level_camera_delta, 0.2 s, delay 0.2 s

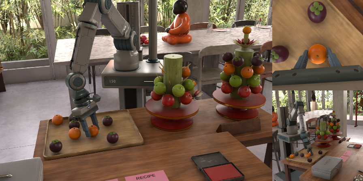R -200 560 968, 24 96 -13, -45 0 -89, 50. Base. Camera 590, -1 37 93, 100 2 0

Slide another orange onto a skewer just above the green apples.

R500489501500500500495 B500500500
